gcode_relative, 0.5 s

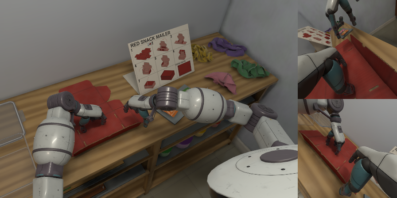R 694 -92 108, 5 1 -100, 94 33 5, 66, tips 19 1 154, 21 121 154, 8 55 93. L 798 80 23, 1 -1 -100, 0 100 -1, 49, tips 21 -10 153, 21 -105 155, 8 -54 91. Base. Camera 115 306 1034, 52 -41 -75, -53 -84 10

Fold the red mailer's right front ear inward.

T1 G91 G1 X-71.9 Y-67.4 Z-33.1 A-0.3 B2.0 C2.8 S84.9
T1 M100 (thumb) 1.9 -6.7 -1.7
T1 M100 (index) 0.9 8.1 -2.5
T2 G91 G1 X0.0 Y0.0 Z0.0 A0.0 B0.0 C0.0 S46.7
